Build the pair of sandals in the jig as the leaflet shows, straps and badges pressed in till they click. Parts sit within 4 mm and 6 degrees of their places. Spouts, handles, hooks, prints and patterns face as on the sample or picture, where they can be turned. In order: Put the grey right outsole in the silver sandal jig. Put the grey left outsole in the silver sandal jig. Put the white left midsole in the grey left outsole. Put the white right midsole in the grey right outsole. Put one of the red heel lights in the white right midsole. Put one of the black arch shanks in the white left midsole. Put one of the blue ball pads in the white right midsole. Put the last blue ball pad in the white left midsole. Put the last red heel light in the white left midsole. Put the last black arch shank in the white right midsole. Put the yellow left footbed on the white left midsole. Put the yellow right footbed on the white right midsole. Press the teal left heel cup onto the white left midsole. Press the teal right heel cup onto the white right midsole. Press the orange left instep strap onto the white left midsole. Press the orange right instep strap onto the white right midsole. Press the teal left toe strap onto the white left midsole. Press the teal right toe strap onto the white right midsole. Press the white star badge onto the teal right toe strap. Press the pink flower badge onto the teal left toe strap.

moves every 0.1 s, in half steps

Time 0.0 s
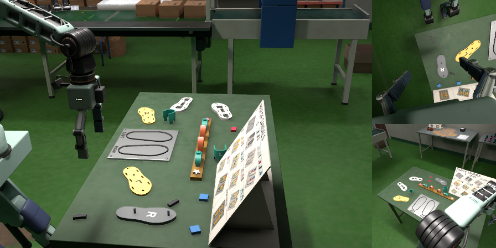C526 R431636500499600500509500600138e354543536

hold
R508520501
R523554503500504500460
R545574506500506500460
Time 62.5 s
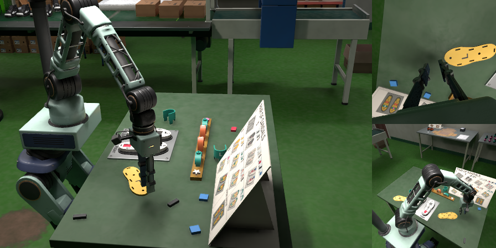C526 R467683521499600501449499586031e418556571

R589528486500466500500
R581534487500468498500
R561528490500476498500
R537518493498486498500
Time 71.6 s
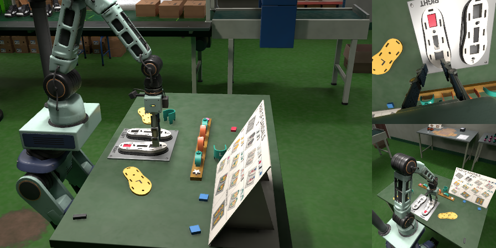C526 R467682593499600500504500600044e412544603

R531500401498492498500
R529500401500492500500
R529500401500494500500
R531498401498494500500
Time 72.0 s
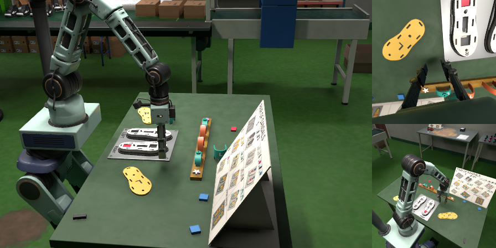C526 R474682571499600501499499600044e419548595

R530498403498494498500
R530500403498494498500
R530500403498494500500
R531500401498492500500
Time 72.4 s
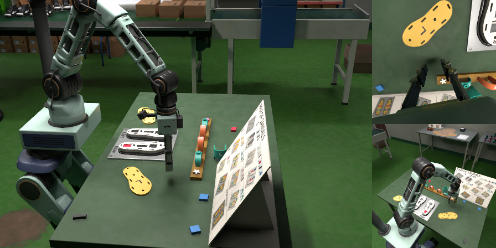C526 R481682550499600501494499600044e425554585

R529500399500492498500
R529500401500494498500
R530500403498494500500
R532500403498494500500
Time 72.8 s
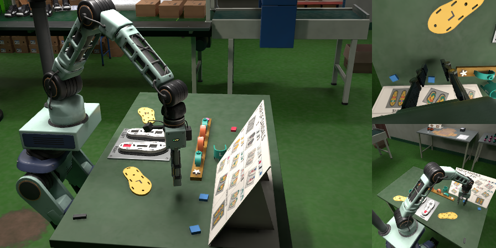C526 R487682528499600501488499599044e430562573

R531500399498494498500
R530502403498494498500
R530508403498492498500
R530518403498492498500
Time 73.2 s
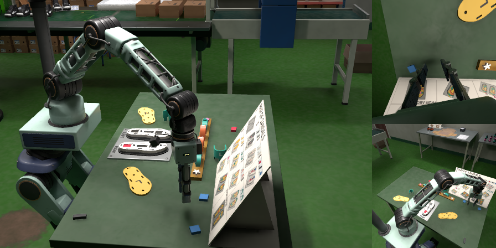C526 R494683506499600501483499599044e436576560

R528528408498494498500
R527534416498494500500
R522530437
R515520460498498498500
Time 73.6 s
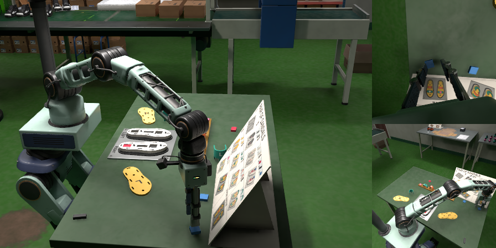C526 R499689488499600501479499598044e441596549

R508506481
hold
hold
hold
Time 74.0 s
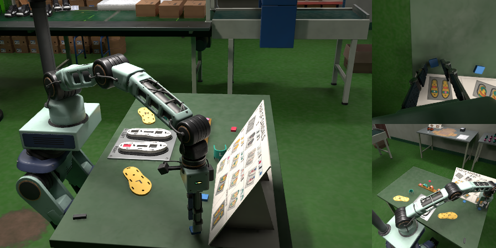C526 R500690486499600500479499598044e441599548

hold
hold
R500506500500498500500
R500514500
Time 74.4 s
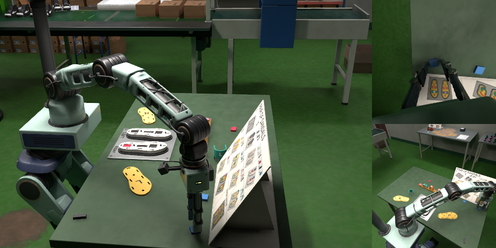C526 R500691486500600500478500598044e441599548

R500518498
R500516498
R500512500
R500508500
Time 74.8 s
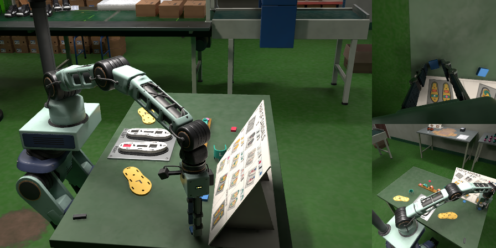C526 R500694486500600500478500598044e442601548

R500504500
hold
R500500500500498500472
hold
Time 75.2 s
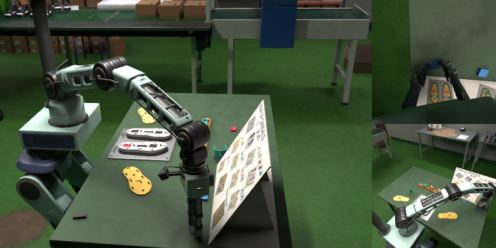C526 R500694486500600500477500597041e442601548

hold
hold
hold
hold
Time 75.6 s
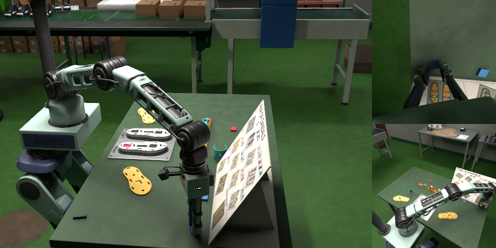C526 R500694486500600500477500597027e442601547

hold
hold
hold
hold
R498488502
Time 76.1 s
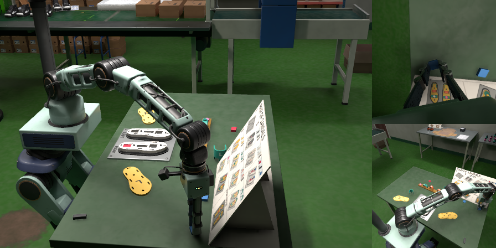C526 R500694486500600500477500597026e442601547

R497472508500502500500
R490452530500504500500
R483440553502504502500
R476444576502506502500
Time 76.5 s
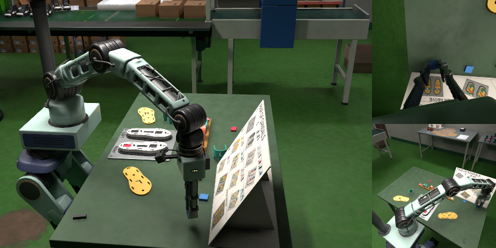C526 R497683494500600500480500598026e439589552

R470464593503508504500
R467484601503510506500
R465494603505510505500
R467500601504510503500
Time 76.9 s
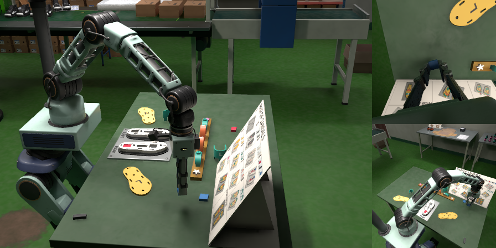C526 R490680516497600502487498599026e434570565

R467502603504508503500
R465502603505508505500
R467500601505510505500
R469500601504510503500
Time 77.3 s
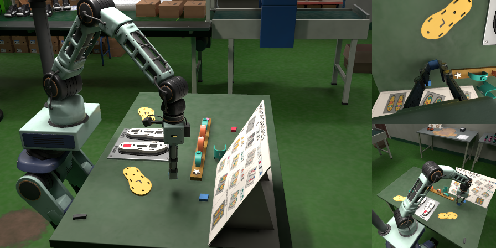C526 R483680539495600504494495600026e429560576

R467500603504510503500
R467500603504510503500
R467500601503508504500
R467500601503508504500
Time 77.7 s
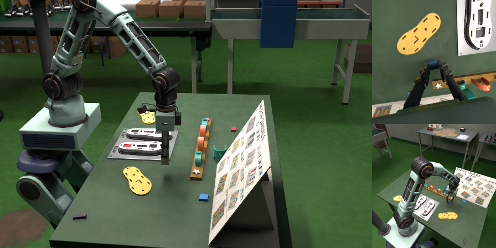C526 R475680561493600506501494600026e423552587

R467500601504510503500
R467500601504510503500
R467502603504508503500
R467504601504508503500
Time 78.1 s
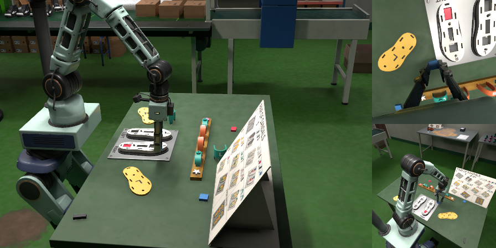C526 R468680584492599509508492599026e417547596

R469510599504508503500
R475516584504508501500
R480520563504506501500
R489518536
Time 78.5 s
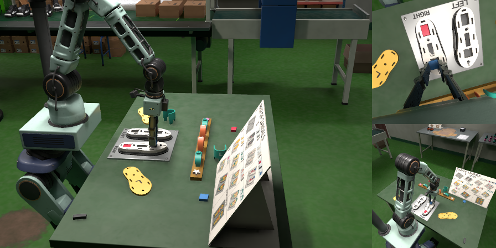C526 R463684601491599511513490599026e415545602

R496512515502502502500
hold
R500502500
hold
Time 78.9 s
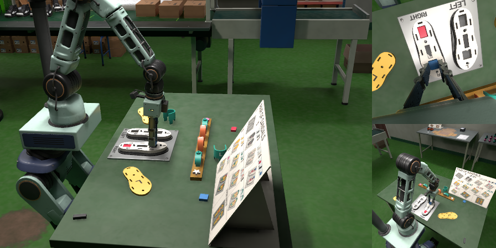C526 R463685602490599512514490598026e416546602

hold
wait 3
R500504500
R502508500
R502508498
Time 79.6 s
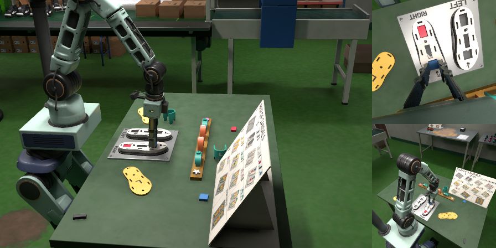C526 R463686601490599512514490598026e417546601

R502504498
R502502498
R502502498498500498500
R500504498493500495500
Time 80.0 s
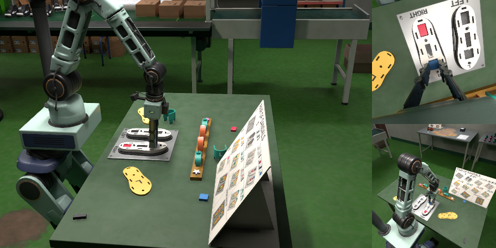C526 R463687601491599511514491599026e418547601

R498506502489500491500
R497506506487500490500
R497506506486500488500
R497504504491500493500
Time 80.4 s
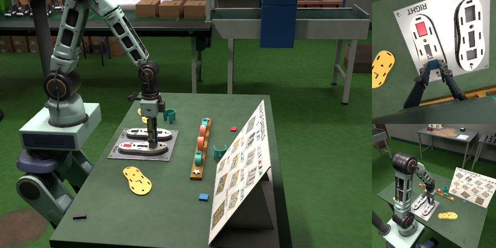C526 R462688602499600501514499599026e414545605

R498500500496500499500
hold
R500500500
R500500502500500500510
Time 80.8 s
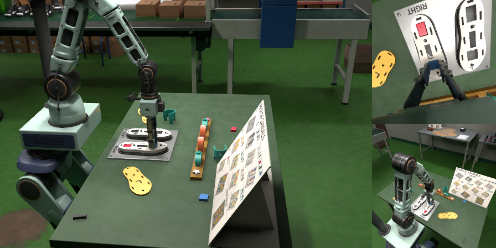C526 R463688602499600500514500599027e414545606

hold
R500500500
hold
hold
hold
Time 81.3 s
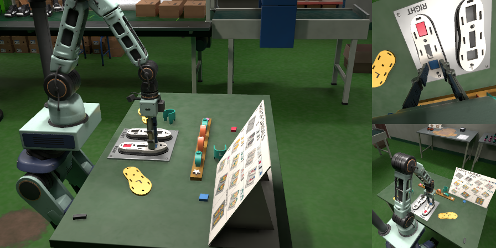C526 R463688602499600500514500599037e414545606

R500494500
R500488498500500500507
R508478485
R520472467
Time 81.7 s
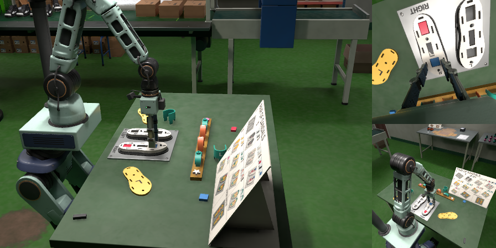C526 R464685600499600500514500599044e412544606

R535476441500502500500
R546484419
R553494408500502500500
R556498408500504500500
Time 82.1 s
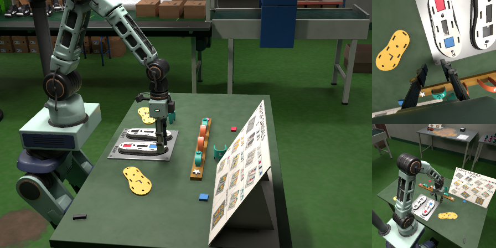C526 R474682582499600501515500599044e416546601

R555500408
R555500408
R554500406498502498500
R555500408498504498500
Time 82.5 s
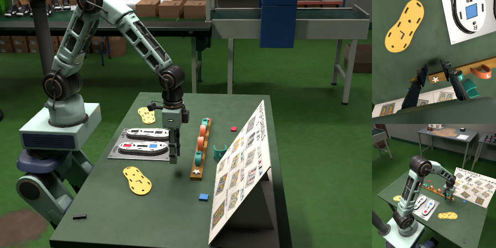C526 R486682562499600501517500598044e426552592

R553500410
R554500406500502498500
R556508406500504498500
R555516408
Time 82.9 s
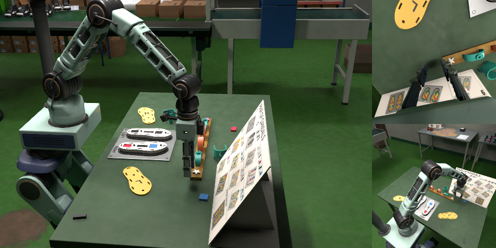C526 R498683541499600501520499598044e435562581

R551528415498502500500
R548534421
R536532439498502498500
R523520463
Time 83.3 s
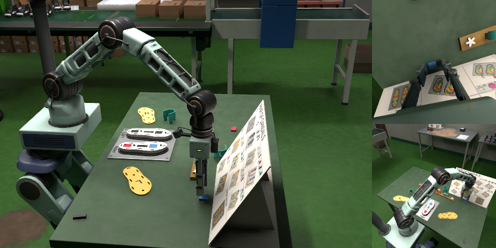C526 R507690526499600501521499598044e444576571

R512508484
R505502495
hold
hold
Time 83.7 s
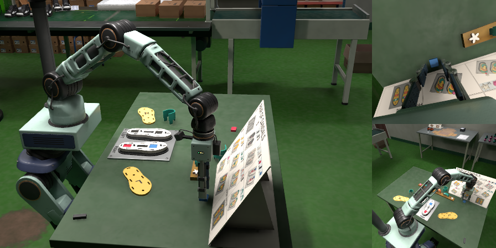C526 R508690524500600500521500598044e445578570

hold
R500506500500502500500
R500514500
R500518500
